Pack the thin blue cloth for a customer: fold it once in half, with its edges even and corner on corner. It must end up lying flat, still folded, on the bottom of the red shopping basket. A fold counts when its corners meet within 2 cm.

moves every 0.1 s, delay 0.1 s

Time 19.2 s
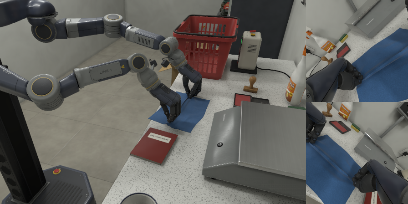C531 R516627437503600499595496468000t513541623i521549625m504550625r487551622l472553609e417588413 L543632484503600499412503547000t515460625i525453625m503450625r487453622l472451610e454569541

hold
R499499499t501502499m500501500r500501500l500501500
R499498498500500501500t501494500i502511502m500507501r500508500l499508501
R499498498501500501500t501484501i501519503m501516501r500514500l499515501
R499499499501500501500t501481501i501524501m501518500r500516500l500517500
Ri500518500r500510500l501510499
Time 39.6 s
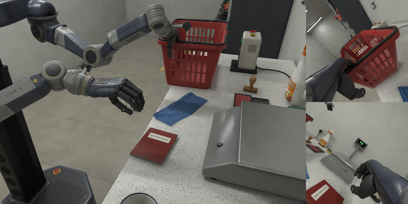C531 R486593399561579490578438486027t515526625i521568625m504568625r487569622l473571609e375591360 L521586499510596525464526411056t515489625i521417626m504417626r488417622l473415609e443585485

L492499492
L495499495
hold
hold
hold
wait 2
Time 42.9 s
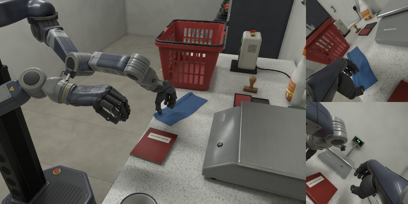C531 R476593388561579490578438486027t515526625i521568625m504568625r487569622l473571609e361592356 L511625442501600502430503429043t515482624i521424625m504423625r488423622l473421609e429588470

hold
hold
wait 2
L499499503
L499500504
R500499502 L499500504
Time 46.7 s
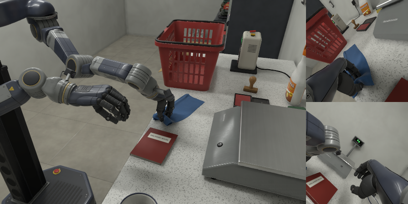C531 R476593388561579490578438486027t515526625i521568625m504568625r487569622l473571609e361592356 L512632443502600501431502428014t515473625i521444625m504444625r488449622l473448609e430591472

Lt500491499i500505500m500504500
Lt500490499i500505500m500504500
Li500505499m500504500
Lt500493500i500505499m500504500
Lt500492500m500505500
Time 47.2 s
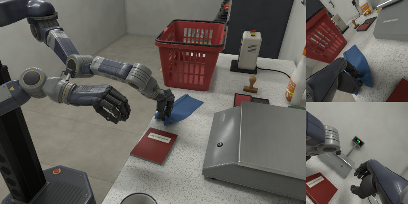C531 R476593388561579490578438486027t515526625i521568625m504568625r487569622l473571609e361592356 L512632443502600501431502428001t515466625i521450626m504449625r488453622l473451609e430591472

Lt500493499
Lt501487496i499506498m500503498
Lt502479493i499511496m500505497
Lt502473489i498513494m500507496
Lt502474490
Lm501506497
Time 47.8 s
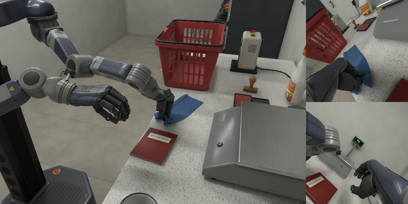C531 R476593388561579490578438486027t515526625i521568625m504568625r487569622l473571609e361592356 L512632443502600501431502428000t514463625i520450626m503452625r488453622l473451609e430591472

hold
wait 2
L498503502501500500500
L498501502
L499495503502500499500
L499488503
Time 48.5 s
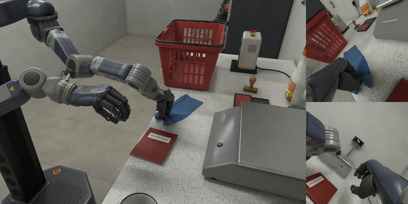C531 R476593388561579490578438486027t515526625i521568625m504568625r487569622l473571609e361592356 L512632443502600502431503428000t514463625i519449625m504451625r488453622l473451609e430591471

L499481503502500498500
L500477503503500497500
L500477503503501497500
L500481503502500498500
L500489503
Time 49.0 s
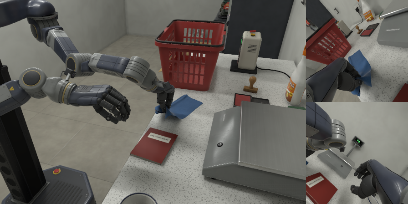C531 R476593388561579490578438486027t515526625i521568625m504568625r487569622l473571609e361592356 L512621444507600507431510429000t514463625i518449626m504451625r488453622l473451609e430588470

hold
hold
hold
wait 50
R499498502 L499497502
R499493502e501493500 L499493502e500492499
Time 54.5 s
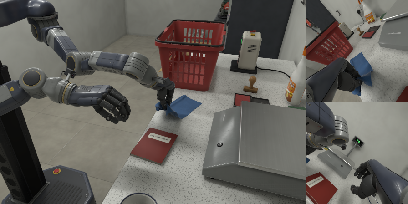C531 R476593388561579490578438486027t515526625i521568625m504568625r487569622l473571609e361592356 L513619444507599508431510428000t513463625i518449626m504451625r488453622l473451609e430587470

R499486502e500485500 L498486502e499485499
R499480501e500480500 L498480501e500479500
R499475501e501478500 L499476502e502476500
R499475501e502478500 L499476502e502477500
R500479502e502480500 L499479502e502479501
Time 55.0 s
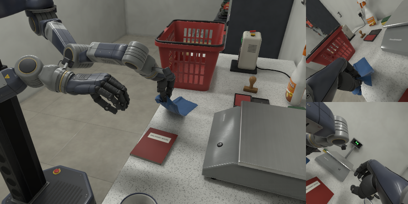C531 R476582388561579490578438486027t515526625i521568625m504568625r487569622l473571609e361581355 L513608444507599508431510428000t513463625i518449626m504451625r488453622l473451609e430577470

R500482502e501482500 L499482502e501480501
R499482501e500482501 L499481502e501479501
R499480501e500481501 L499480501e501479501
R499479502e501481500 L499480502e501479500
R499481502e501482500 L499482502e501481500
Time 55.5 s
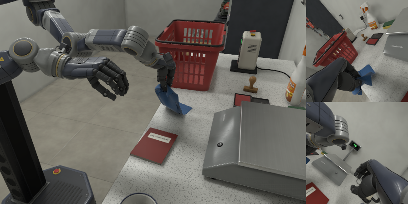C531 R476573388561579490578438486027t515526625i521568625m504568625r487569622l473571609e361573355 L513599444507599508431510428000t513463625i518449626m504451625r488453622l473451609e430569470

R499484502e500484501 L498484502e501482501
R499483501e500483501 L498482502e501480501
R499480501e501481501 L499480502e501478501
R499480502e501481500 L499480502e501478500
R499482502e501482501 L499482502e501480501
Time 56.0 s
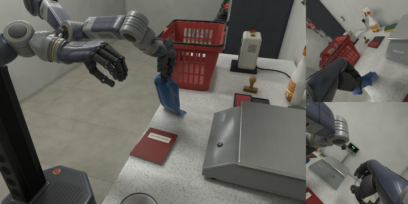C531 R476563388561579490578438486027t515526625i521568625m504568625r487569622l473571609e361562355 L513589444507599508431510428000t513463625i518449626m504451625r488453622l473451609e430559470

R500487502e500486502 L499487502e501482501
R500493501e500492502 L499494502e500488501
Le501495502
hold
R499499502
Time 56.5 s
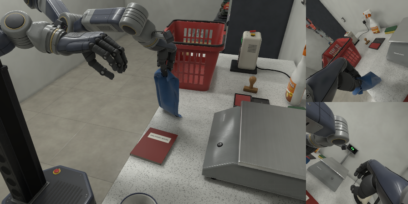C531 R476559388561579490578438486027t515526625i521568625m504568625r487569622l473571609e361557355 L513585444507599508431510428000t513463625i518449626m504451625r488453622l473451609e430552470

hold
hold
hold
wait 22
L498497503
L499490505502500498500
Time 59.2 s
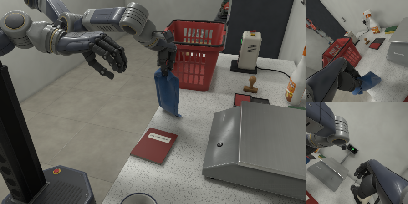C531 R476559388561579490578438486027t515526625i521568625m504568625r487569622l473571609e361557356 L513585444507599508431510428000t513463625i518449625m504451625r488453622l473451609e430552470

L500480508504500496500
L501466512506500494500
L502455516508500492500
L503447519509500491500
L503444522509500491500
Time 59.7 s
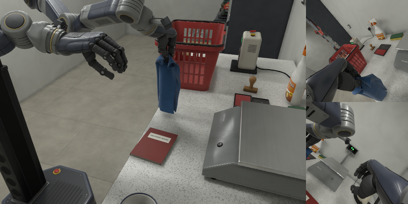C531 R476559388561579490578438486027t515526625i521568625m504568625r487569622l473571609e361557356 L514570449516597517433523430000t513463625i518449626m504451625r488453622l473451609e430552470

L504443524509500491500
L504444525509499492500
L505445526509499492500e508484503
L505446528508499492500
L506447531507499493500
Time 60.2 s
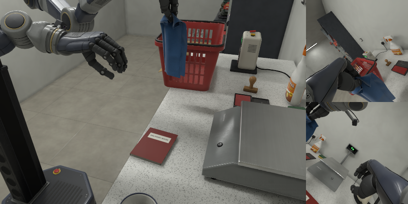C531 R476558388561579490578438486027t515526625i521568625m504568625r487569622l473571609e361557356 L518536463532588534439547436000t514463625i518449626m504451625r488453622l473451609e434545472

L507449534507499493500
L510457540507499494500
L514465547506499495500
L517475553504499496500
L519485557503499496500
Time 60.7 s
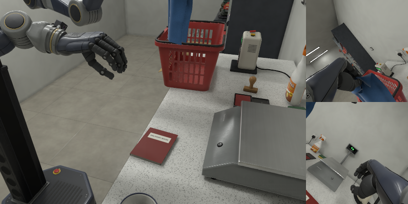C531 R476559388561579490578438486027t515526625i521568625m504568625r487569622l473571609e361557356 L525512485541579545446561441000t514463625i518449626m504451625r488453622l473451609e442540481

L520494558503499497500
L521498559502499498500e512507524
L521500559502499498500
L520500558502499498500
L521500558502499498500
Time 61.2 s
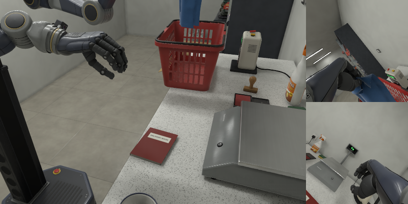C531 R476558388561579490578438486027t515526625i521568625m504568625r487569622l473571609e361557356 L537509517543576549450565443000t514463625i518449626m504451625r488453622l473451609e450544496

R499499501 L521501558501499498500
L521503558501499498500
L520507557501499499500
L518516552501499499500
L516526545
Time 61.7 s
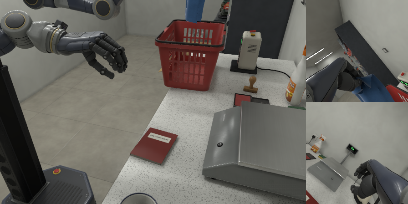C531 R476558389561579490578438486027t515526625i521568625m504568625r487569622l473571609e361557356 L550512549543574552453568443000t514463625i518449626m504451625r488453622l473451609e455543512

L514535536500499500500
L510540527499498500500
L507544520498499500500
L505546516498499501500
L504547514498499502500
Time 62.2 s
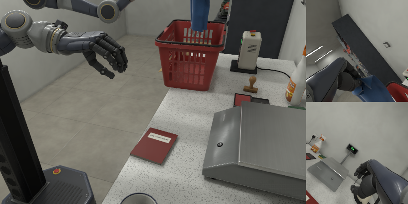C531 R476558389561579490578438487027t515526625i521568625m504568625r487569622l473571609e361557356 L557531565542575552454567442000t514463625i518449626m504451625r488453622l473451609e454550520

L504547514
L504545513498499501500
L504541512498499501500
L503534510499499501500
L502529508499499501500
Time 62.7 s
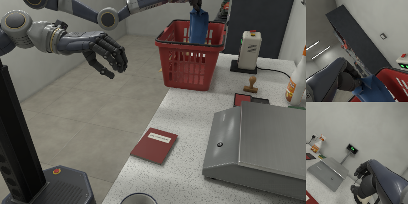C531 R476558389561579490578438487027t515526625i521568625m504568625r487569622l473571609e361556356 L560557572539578550453563438000t514463625i518449626m504451625r488453622l473451609e452558525

L501526508498499501500
L501525508
L501521507499500501500
L500515505
L499507502
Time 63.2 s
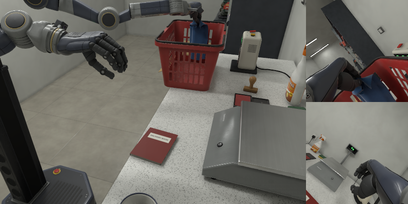C531 R476558389561579490578438487027t515526625i521568625m504568625r487569622l473571609e361557356 L562573577536580549452560436000t514463625i518449626m504451625r488453622l473451609e452557529

hold
hold
hold
hold
hold
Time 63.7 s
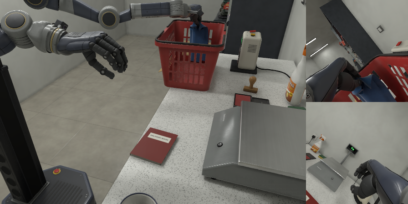C531 R476558389561579490578438486027t515526625i521568625m504568625r487569622l473571609e361557356 L563574577536580549452560436000t514463625i518449626m504451625r488453622l473451609e452557529

hold
L497498498
hold
hold
hold
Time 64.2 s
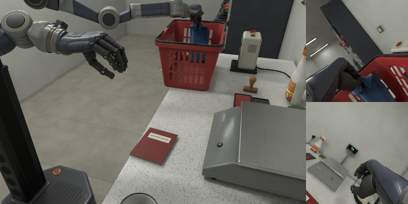C531 R476558389561579490578438487027t515526625i521568625m504568625r487569622l473571609e361557356 L562574577536580548452560436000t514463625i518449626m504451625r488453622l473451609e452557529

hold
hold
hold
hold
hold
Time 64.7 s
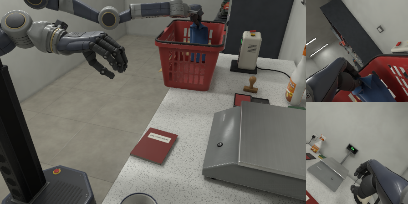C531 R476558389561579490578438487027t515526625i521568625m504568625r487569622l473571609e361557356 L562574577536580549452560436000t514463625i518449626m504451625r488453622l473451609e452557529

hold
hold
hold
hold
L492503493497498501500
L487508485495497503500
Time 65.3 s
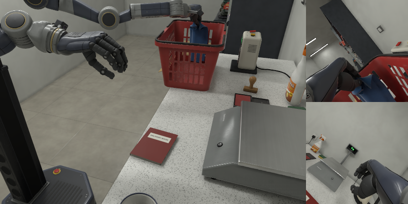C531 R476558389561579490578438487027t515526625i521568625m504568625r487569622l473571609e361557356 L562574576536580548452560436000t514463625i518449626m504451625r488453622l473451609e452558528

L485511481495497504500
L484511481495496504500e497508484
L485513481493496504500
L486515481492497504500
L487516482491498505500
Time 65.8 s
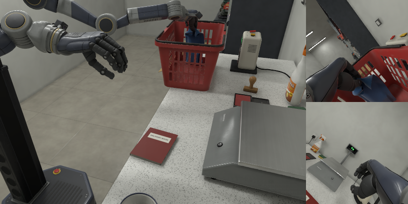C531 R476558389561579490578438486027t515526625i521568625m504568625r487569622l473571609e361557355 L555581567527587541453550427000t514463625i518449625m504451625r488453622l473451609e450563521

L489518482489498506500
L490518481489498506500
L489518482489498505500
L489518482489499505500
L489519482489499506500
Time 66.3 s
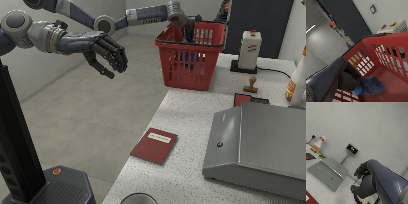C531 R476558389561579490578438487027t515526625i521568625m504568625r487569622l473571609e361557355 L549591556517595524452530417000t513463625i518449625m504451625r488453622l473451609e449564517

L489519482488498506500
L490519482488498505500
L491518483489499505500
L491517484490499505500
L492516485490499504500
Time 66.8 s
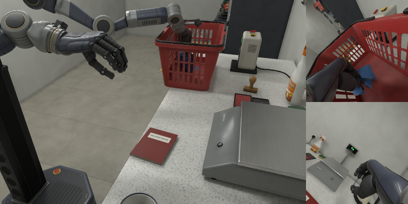C531 R476558389561579490578438486027t515526625i521568625m504568625r487569622l473571609e361557355 L544603545506600503452506412000t514463625i518449625m504451625r488453622l473451609e449564514

L492516486490499504500
L492515487491499504500
L493515487491499504500
L493515487490499504500
L492515487490499504500
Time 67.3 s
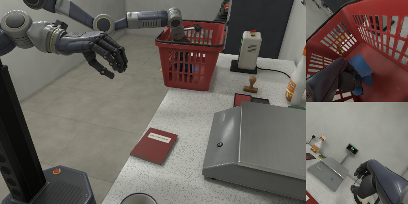C531 R476558389561579490578438486027t515526625i521568625m504568625r487569622l473571609e361557355 L540612536498599485454486412000t513463625i518450625m504451625r488453622l473451609e449563513

L492516486490499504500
L492516486491500504500
L492516486491500504500
L492516487491499504500
L494513490492499503500
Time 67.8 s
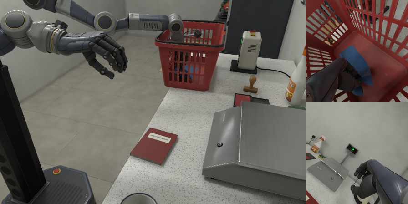C531 R476558389561579490578438486027t515526625i521568625m504568625r487569622l473571609e361557355 L536621527490594467457467416000t513463625i518450625m504451625r488453622l473451609e450561515

L495509492494499502500
hold
L497500499499500500500
hold
hold
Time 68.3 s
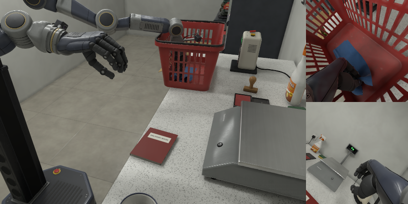C531 R476558389561579490578438486027t515526625i521568625m504568625r487569622l473571609e361557355 L535626523488590459460458419000t513463625i518450625m504451625r488453622l473451609e451560517

hold
hold
L497499501
hold
L497499501
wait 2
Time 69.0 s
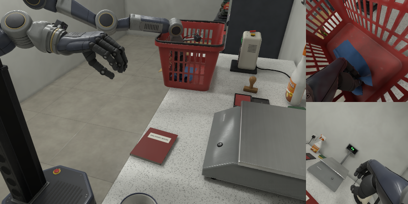C531 R476558389561579490578438486027t515526625i521568625m504568625r487569622l473571609e361557355 L535626523488590459460458419000t513463625i518450625m504451625r488453622l473451609e451560517

L498499500
Lt503479492i501511496m500503498r500498500l499498500
Lt502494497i502497500m500492500r500492500l498490501
Lt502512499i502482501m500478502r499474502l499478501
Lt501518500i501478500m500476500r499472501l500477500
Lt500519500i501481499r500483499
Lt500509500l501493499
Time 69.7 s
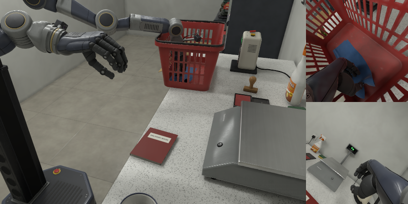C531 R476558389561579490578438486027t515526625i521568625m504568625r487569622l473571609e361557355 L535626523488590459460458419035t515478624i521429626m504427625r487425623l472426610e451560517

Li500497500r501500499
hold
Ll500499500
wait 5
L498494501
L498484502
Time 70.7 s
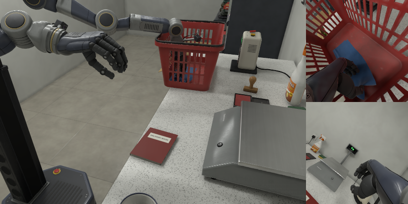C531 R476558389561579490578438486027t515526625i521568625m504568625r487569622l473571609e361557355 L535625523488590459460458419040t515481624i521426626m504425625r488425622l472423609e451560517

L498476502
L498473502502501499500
L498468501505502498500
L498462500508503496500e498499482
L499455500511504494500
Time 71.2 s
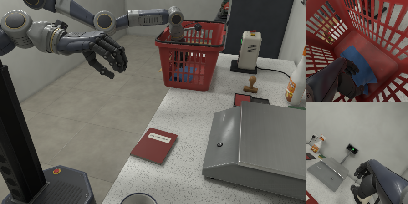C531 R476558389561579490578438487027t515526625i521568625m504568625r487569622l473571609e361557355 L535609524490594466456465417040t515481624i521426626m504425625r488425622l472423609e449561510

L499452499513504493500
L498455499513504494500
L498464500510503495500
L499477501506502497500
L499490501503501499500
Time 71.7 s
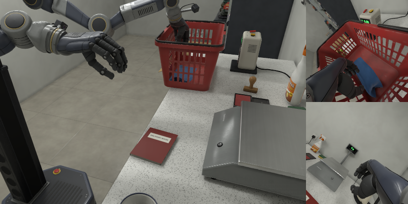C531 R476558388561579490578438486027t515526625i521568625m504568625r487569622l473571609e361557356 L535589525499599485449487415040t515481624i521426626m504425625r488425622l472423609e447561504

hold
hold
L499500500
Lt507516500i500491500m500492501r500491501l503500500
Lt506513502m501491502r501491501l501492499
Lt506510501i500491500m501491501r500491501l501492499
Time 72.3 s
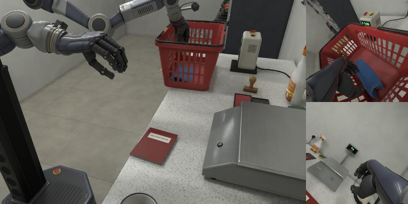C531 R476558389561579490578438486027t515526625i521568625m504568625r487569622l473571609e361557356 L535587525499599487448488415046t517484625i521423626m504423625r488423622l473423609e448561503

Lt506508501i501491500m500491501r500491500l500492499
Lt506510499i501491499m500491500r499491500l500493498
Lt506512498i501491499m500491500r499491499l499493498
Lt506513497i500491499m500491500r499491499l499493498
Lt506510497i500491499m500491500r499491499l498493498
